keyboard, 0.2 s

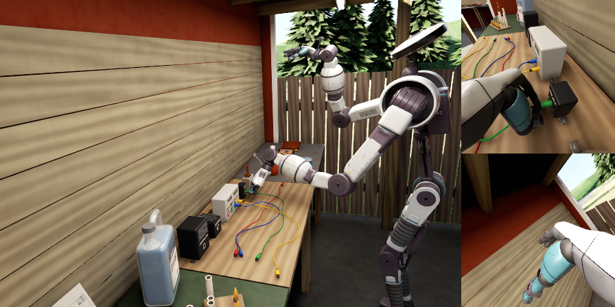R 367 -12 2071, -98 20 3, -2 -25 97, 119, tips 21 -14 152, 30 130 154, 6 130 155. L 71 764 1724, -38 89 25, 29 -14 95, 0, tips 23 -46 134, 28 -65 135, 9 -56 79. Base. Camera 1599, -2 28 96, 100 7 0

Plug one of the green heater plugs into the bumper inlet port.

L> d4 s1 thumb -1 5 3 index -1 -5 4
